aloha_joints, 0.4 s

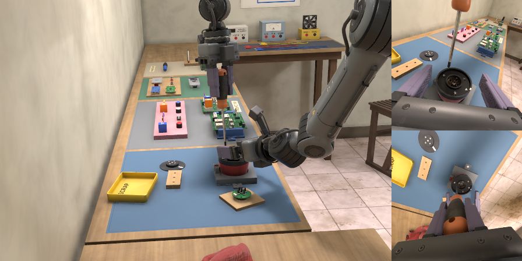R joints 64 17 -94 95 -72 -21 41, 373 1 230, -4 14 -99, -85 -52 -4, 33. L joints 23 35 -99 72 26 24 -139, 337 44 91, 40 -87 -30, -91 -42 1, 94. Torso joints 669. Base. Camera 506 1176 544, -5 -94 -33, -100 7 -4
[0.409, 0.611, -1.732, 1.265, 0.447, 0.418, -2.431, 1.00, 1.124, 0.298, -1.646, 1.653, -1.255, -0.365, 0.723, 0.35, 0.669, 0.000, 0.000, 0.000]

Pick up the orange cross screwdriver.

[0.363, 0.495, -1.701, 1.087, 0.467, 0.450, -2.411, 1.00, 1.202, 0.162, -1.774, 1.561, -1.257, -0.334, 1.696, 0.21, 0.669, 0.000, 0.000, 0.000]
